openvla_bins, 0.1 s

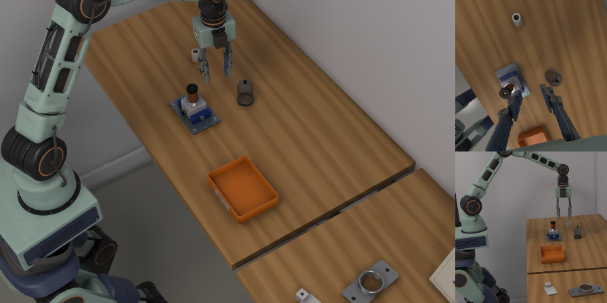R -29 -213 1924, 3 63 77, 93 -31 22, 48. Camera 1499, -3 -63 -78

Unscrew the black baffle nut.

118 130 125 131 153 158 88
